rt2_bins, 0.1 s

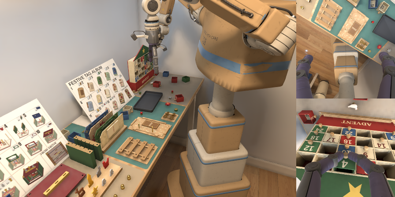R 282 -616 218, 36 -34 -87, 56 82 -9, 7, tips 0 -12 146, 0 12 147. L 347 -11 380, 0 0 -100, 0 -100 0, 126, tips 0 75 146, 0 -74 147. Base. Camera 473 807 679, -10 -86 -49, -99 14 -5

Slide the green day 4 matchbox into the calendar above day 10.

0 131 126 128 128 128 128 255 128 127 129 128 130 129 128 128 128 128 128 128 0 128 128 128 128 128 128 128 128 128
